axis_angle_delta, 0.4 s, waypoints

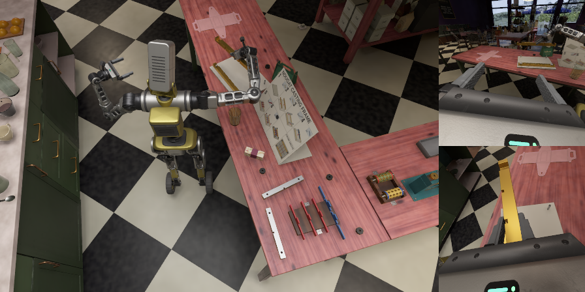R 494 -411 1182, 64 49 -59, 61 -79 0, 28. L 292 269 1281, 60 -79 -11, -79 -57 -23, 110. Base. Camera -1009 -363 2547, 49 3 -87, 0 -100 -3

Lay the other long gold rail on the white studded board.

right position: 4.5 -11.2 -8.8; rotation: -0.13 0.17 -0.98 5.2; gripper: 0.0
left position: 0.0 0.0 0.0
base: 0.0 0.0 0.0
